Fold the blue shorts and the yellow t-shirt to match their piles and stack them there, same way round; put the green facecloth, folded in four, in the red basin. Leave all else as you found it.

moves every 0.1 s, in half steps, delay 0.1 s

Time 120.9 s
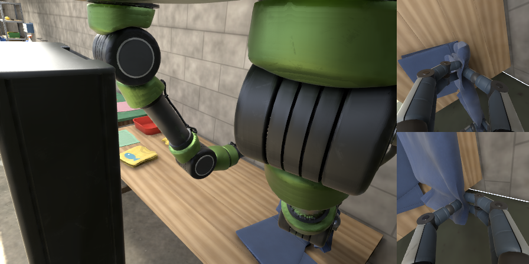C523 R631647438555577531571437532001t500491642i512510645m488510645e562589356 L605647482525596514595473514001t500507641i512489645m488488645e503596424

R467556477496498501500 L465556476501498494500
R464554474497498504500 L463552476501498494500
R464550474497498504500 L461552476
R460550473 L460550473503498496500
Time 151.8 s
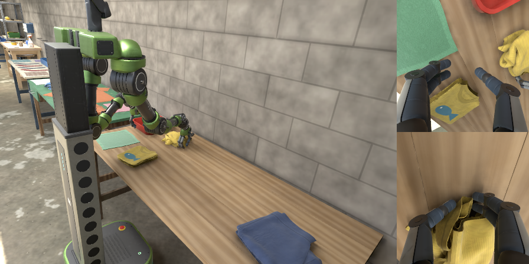C523 R491708671499600499433499426028t500479643i512525645m488523645e450634579 L407674676513598511598485515044t500531646i512470647m488470647e353653592

Rt500490503i500506502m500508502
Rt500489503i500508502m500509502
R499504496t500489502i500508502m500509502
Rt500490501i500507501m500507501
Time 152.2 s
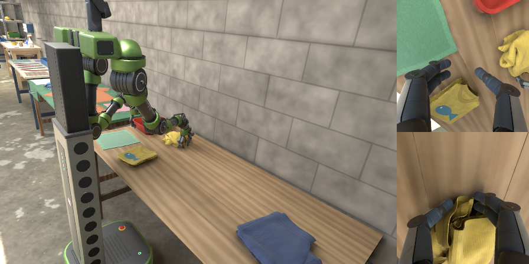C523 R491708672500600500433500426040t500472645i512529646m488529646e450634579 L407674675513598511598485515044t500531646i512470647m488470647e353653591

Rt500492501i500506501m500506501
Rt500494500
Rt500503500i500499500m500499500
Rt500511498i500493499m500493499
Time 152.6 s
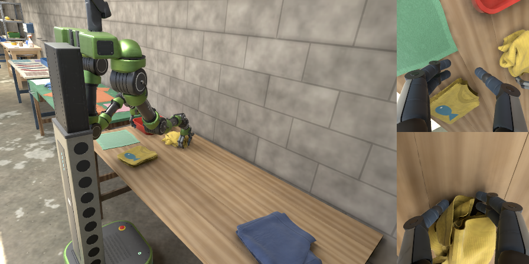C523 R491708672500600500433500426050t500465646i512532647m488532647e450634579 L407674676513598511598485515044t500531646i512470647m488470647e353653591

Rt500519495i500487497m500487497
Rt500524492i500482495m500482495
Rt500519494i500483496m500483496
Rt500508499i500491499m500491499
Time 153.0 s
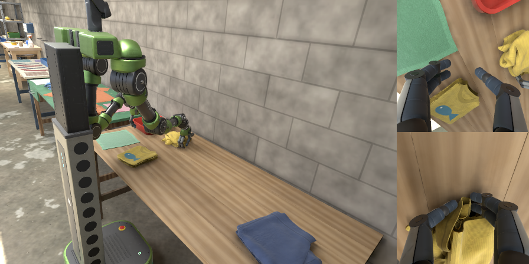C523 R491709671500600500433499426016t500485640i512518643m488518643e450634579 L407674676513598511598485515044t500531646i512470647m488470647e353653591

Rt500499503i500498502m500498502
R498500498t500495504
R499504496t500496503i500502502m500502502
Rt500496502i500503502m500503502
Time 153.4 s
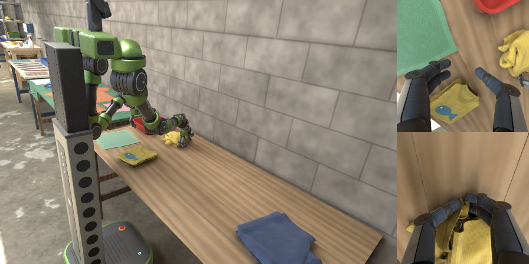C523 R491709671500600500433500426008t500487642i512512644m488513644e450634579 L407674676513598511598485515044t500531646i512470647m488470647e353653591

Rt500496502
hold
Rt500495502i500504502m500504502
R499504496t500492502i500508502m500508502
Rt500488503i500511503m500511503
Rt500488502i500512502m500512502
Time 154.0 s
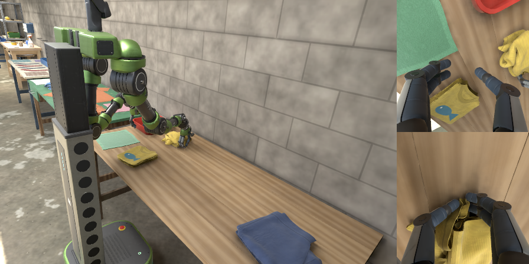C523 R491708672500600500433500426014t500484643i512515645m488515645e450634579 L407674675513598511598485515044t500531646i512470647m488470647e353653591

Rt500489502i500511502m500511502
Rt500491502i500510502m500510502
Rt500492502i500509502m500509502
Ri500508501m500508501
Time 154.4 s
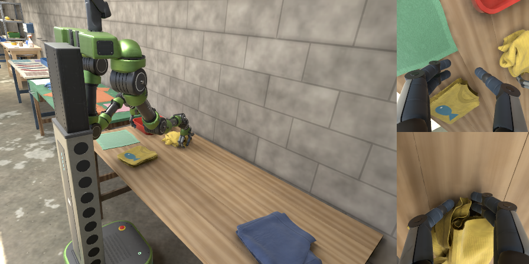C523 R491708672500600500433500426032t500474645i512523646m488524646e450634579 L407674675513598511598485515044t500531646i512470647m488470647e353653592

R499506494t500501500i500500501m500499500
Rt500509498i500493499m500493499
Rt500517495i500486497m500486497
R499506496t500522492i500481495m500482495
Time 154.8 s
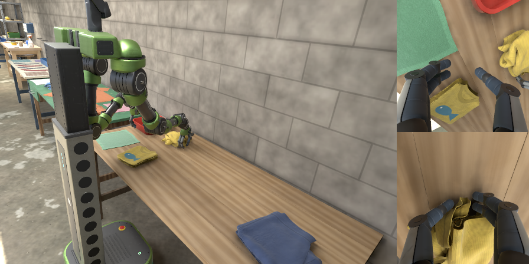C523 R491708671500600500433500426029t500477645i512524646m488523646e450634579 L407674675513598511598485515044t500531646i512470647m488470647e353653592

R500502498t500520491i500481494m500482494
R500500498t500510496i500489497m500489497
R500498498t500500502i500497501m500498501
R498502498t500496504i500502503m500501502
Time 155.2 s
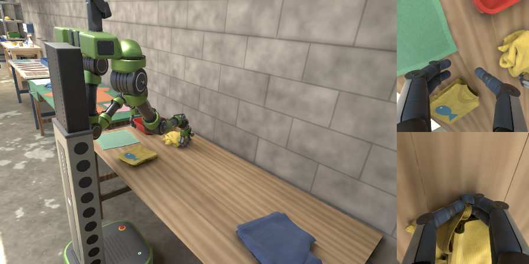C523 R491709671500600500433499426000t500494638i512507642m488508642e450634579 L407674676513598511598485515044t500531646i512470647m488470647e353653592

R498504498t500495504i500503502m500502502
R498508498t500495503i500503502
Rt500496502i500504502m500503502
R499506496t500495503
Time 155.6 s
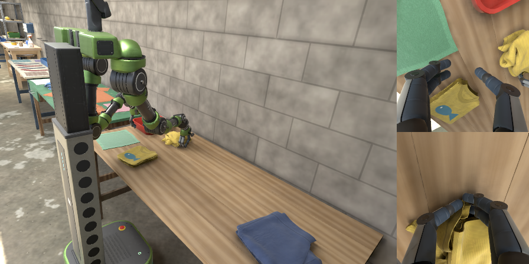C523 R491709671500600500433500426000t500491642i512508643m488509643e450634579 L407674675513598511598485515044t500531646i512470647m488470647e353653591

Ri500505502m500504502
R499506496t500493503i500507503m500506503
Rt500490503i500509503m500509503
R499506496t500490503i500510503m500510503
Rt500490502i500510502m500510502
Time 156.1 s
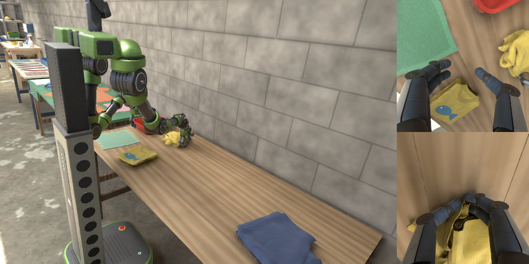C523 R491708672500600500433500426005t500488643i512511645m488511645e450634579 L407674675513598511598485515044t500531646i512470647m488470647e353653592

Rt500490502i500510502m500510502
R497506493t500491502i500509502m500509502
Rt500492502i500508502m500508502
Rt500500501i500500501m500500501
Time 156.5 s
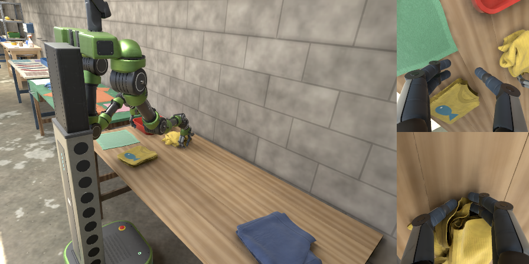C523 R491708672500600500433500426021t500480645i512518646m488518646e450634579 L407674675513598511598485515044t500531646i512470647m488470647e353653592

Rt500512496i500491497m500491497
R499506496t500522491i500483494m500483494
R499506496t500525488i500480492m500480492
Rt500518491i500484494m500484494
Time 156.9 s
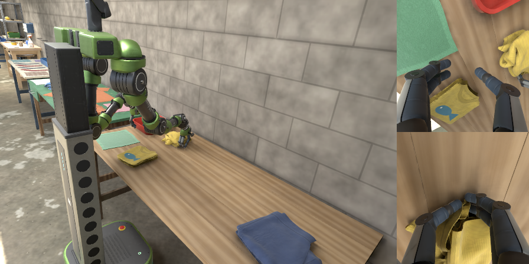C523 R491709671500600500433500426000t500493640i512509643m488509643e450634579 L407674676513598511598485515044t500531646i512470647m488470647e353653592

R500500498t500510496i500490497m500489497
R499502496t500507498i500494499m500492498
R501504496t500504499i500496499m500494499
Rt500502501i500498500m500496500
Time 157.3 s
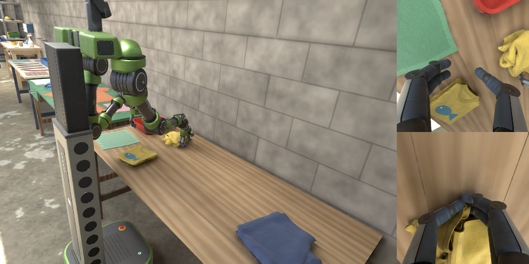C523 R491709671500600500433500426000t500495640i512506643m488508643e450634579 L407674675513598511598485515044t500531646i512470647m488470647e353653591

Rt500499502i500500501m500498501
Rt500497502i500501501m500500501
Rt500497502i500502501
Rt500497502m500501501
R499506496t500497502i500504502m500502502
Ri500503502
R499504496t500504498i500497499m500497499
Rt500510495i500491497m500492497
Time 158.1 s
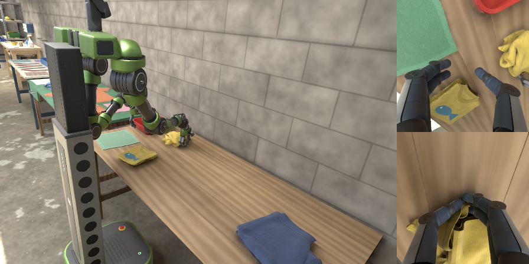C523 R491708671500600500433500426000t500492643i512507645m488508645e450634579 L407674675513598511598485515044t500531646i512470647m488470647e353653592

hold
Rt500516491i500488494m500487494
Rt500520488i500485492m500483492
Ri500485492
R500504498
Rm500482492
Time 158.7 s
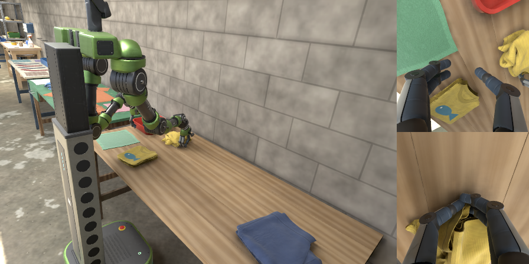C523 R491708671500600500433500426000t500495642i512502643m488507644e450634579 L407674676513598511598485515044t500531646i512470647m488470647e353653592

Rt500519489
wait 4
R503502492
R506496489500502500500
R511490481500504500500
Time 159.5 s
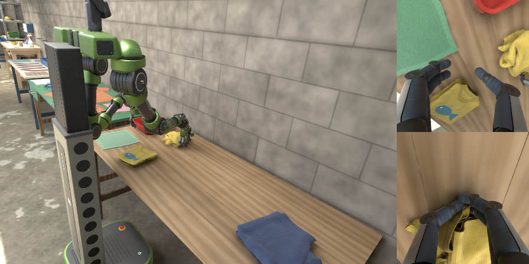C523 R491708671500600500433500426000t500496641i512500642m488508644e450634579 L407674675513598511598485515044t500531646i512470647m488470647e353653592

R514480476500508500500
R519470469500510500500
R522464463500512498500 L499498496
R527456458500512498500
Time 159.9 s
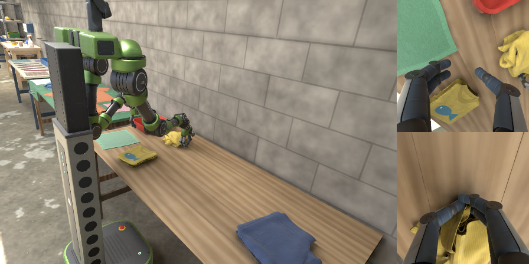C523 R492707669499600500431500427000t500496641i512500642m488508645e450636576 L407674676513598511598485515044t500531646i512470647m488470647e353653591

R529450454500514498500
R532442452500518498500
R532436448502520498500
R532430448503522496500
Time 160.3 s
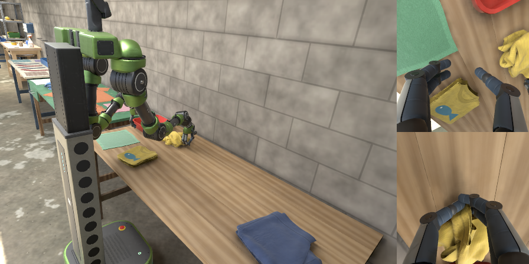C523 R497699662500600500426500433000t500496641i512500642m488508645e450640571 L407674675513598511598485515044t500531646i512470647m488470647e353653591

R531428446505522497500
R528424448505522495500
R528424448505522495500
R528422448507522493500
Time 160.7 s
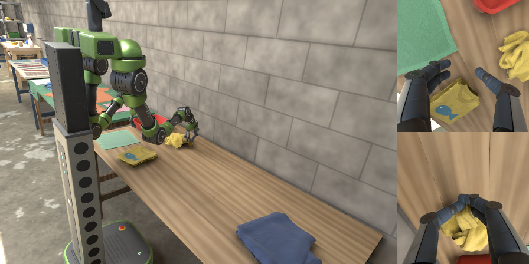C523 R502689655502600502419503442000t500496641i512500642m488508645e449643566 L407674675513598511598485515044t500531646i512470647m488470647e353653591

R526422447507522493500
R526422449509522491500
R526420449509522491500
R524422451509522491500
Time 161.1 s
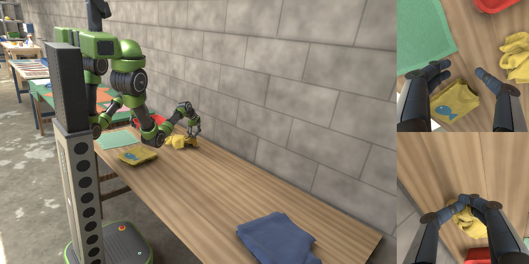C523 R507677647507600506413509452000t500496641i512500642m488508645e449645561 L407674675513598511598485515044t500531646i512470647m488470647e353653591

R524420451509524491500
R524420451509524491500
R524420451511524492500
R523420453511522492500m500481491
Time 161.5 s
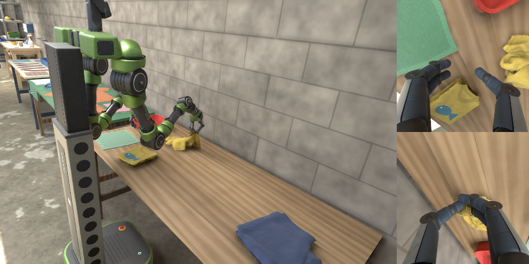C523 R511665640512599510408515464000t500496641i512500642m488508645e449646559 L407674675513598511598485515044t500531646i512470647m488470647e353653591

R523420453511522492500
R523420453513522492500
R525420453513524492500
R525420455515524492500
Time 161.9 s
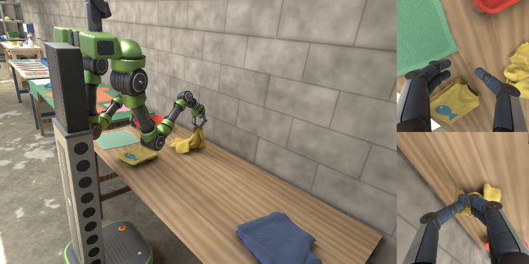C523 R515653633518597515405521476000t500496641i512500642m488508645e450646557 L407674675513598511598485515044t500531646i512470647m488470647e353653591

R523418455515524492500
R523418455517522493500
R521418455517522493500
R521422457517522493500i500488494
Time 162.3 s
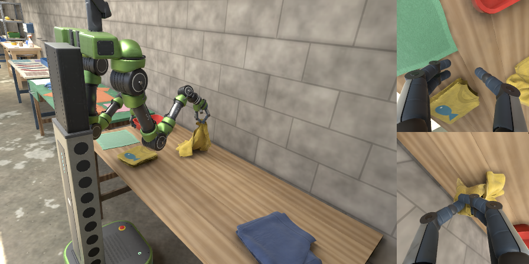C523 R519640627524595521404526490000t500496641i512500642m488508645e451646557 L407674675513598511598485515044t500531646i512470647m488470647e353653591

R518426460515520492500
R518432464515518492500
R515438468513516492500
R512448474513514494500
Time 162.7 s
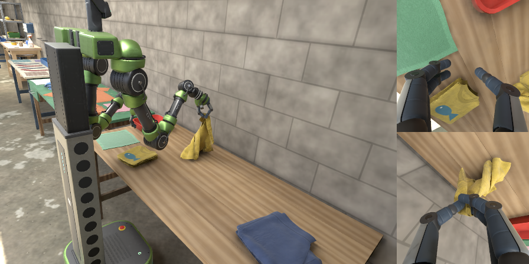C523 R522629621530592526405530503000t500496641i512500643m488508645e454645558 L407674675513598511598485515044t500531646i512470647m488470647e353653591

R510456477511512496500t500519489
R509464481509510495500
R506472485507508497500
hold
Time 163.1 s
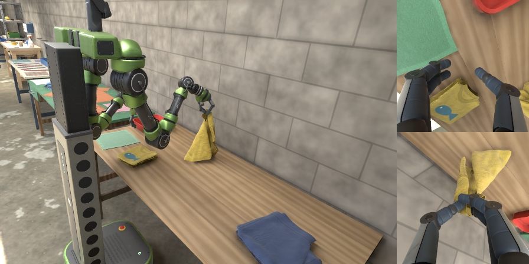C523 R524622618534589529406533511000t500496641i512500643m488508645e456644559 L407674675513598511598485515044t500531646i512470647m488470647e353653591

hold
hold
hold
hold
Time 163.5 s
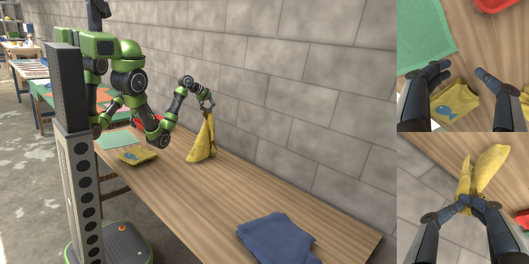C523 R525620617536588530407533514000t500496641i512500643m488508645e456644559 L407674675513598511598485515044t500531646i512470647m488470647e353653591

hold
hold
R498498498
hold
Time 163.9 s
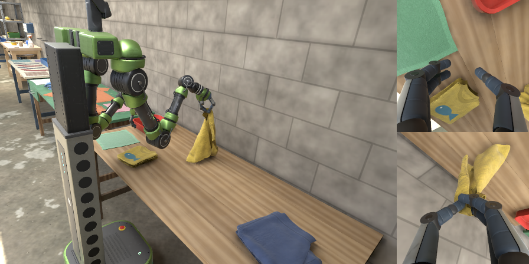C523 R525620617536588530407533514000t500496641i512500643m488508645e456644559 L407674675513598511598485515044t500531646i512470647m488470647e353653591

hold
hold
hold
hold
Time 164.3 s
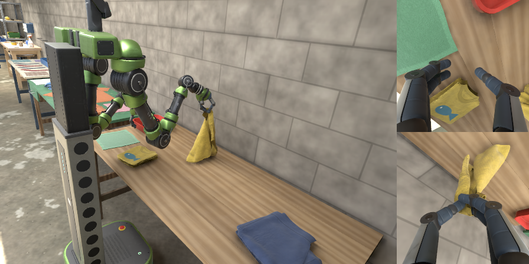C523 R525620617536588530407533514000t500496641i512500643m488508645e456644559 L407674675513598511598485515044t500531646i512470647m488470647e353653591

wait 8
R498498500
B500499500
R496498501 B500498500
R493498503 B500497500
R493498503 B500496500
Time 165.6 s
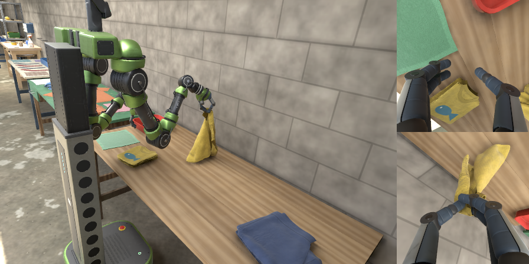C523 R525620617536588530407533514000t500496641i512500643m488508645e456644559 L407674675513598511598485515044t500531646i512470647m488470647e353653591

R493498505 B500495500
R491498507 B500494500
R491498509 B500494500
R488498512 B500493500
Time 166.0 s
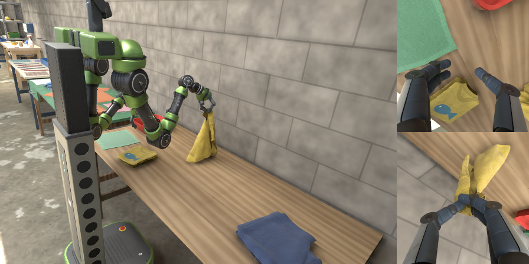C523 R525620616536588530407533514000t500496641i512500643m488508645e457643558 L409674674513598511598485515044t500531646i512470647m488470647e354653590

R486498514 B500492500
R483498516 B500491501
R484500514 B500491501
R483500516 B500490500
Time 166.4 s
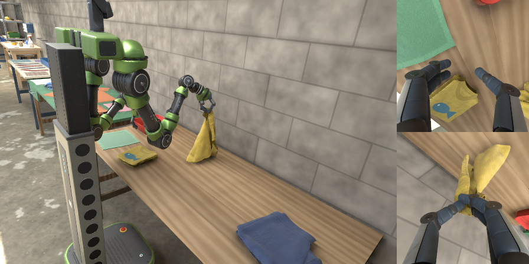C523 R525620616536588530407533514000t500496641i512500643m488508645e458643557 L411674671513598511598485515044t500531646i512470647m488470647e356653587

R481498517 B500489500
R481498521 B500489500
R479498521 B500488500
R478498523 B500487500
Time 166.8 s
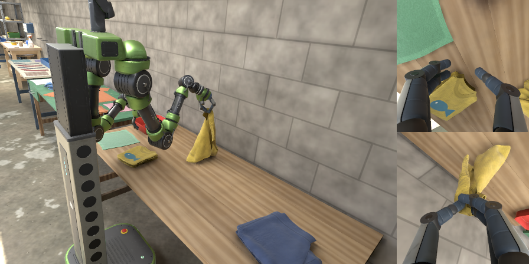C523 R525620616536588530407533514000t500496641i512500643m488508645e460643555 L413674668513598511598485515044t500531646i512470647m488470647e359653584

R476498525 B500487501
R476498525 B500487501
R474498526 B501486500
R473498528 B501485500
